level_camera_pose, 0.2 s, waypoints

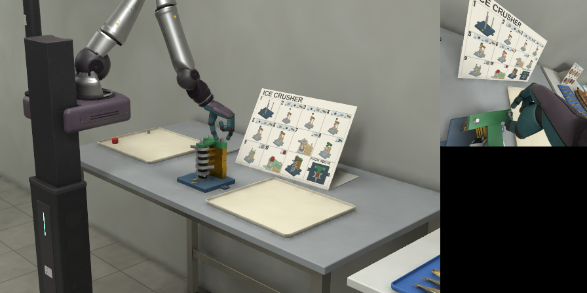R 7 647 2187, 0 100 -1, 99 0 11, 13, tips 15 27 124, 15 67 125, 6 43 74, -10 40 65, -21 39 59. Base. Camera 813, 0 30 95, 100 0 0
R502662797500600499599500511013t500500500i500500500m500500500r500500500l500500500 B500500500

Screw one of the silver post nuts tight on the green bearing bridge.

R502662797500600500581500559013l500500499
